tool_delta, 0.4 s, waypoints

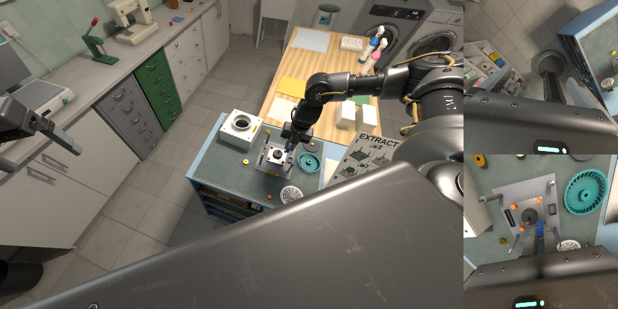R 255 607 421, -1 100 0, 94 1 -33, 13. L -386 290 175, 0 100 0, 94 0 34, 110. Base. Head -20 58. Camera 743, 0 85 53, 100 0 0

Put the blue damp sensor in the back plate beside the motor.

R506537550500500502487 L500500500 B500500500 E501500
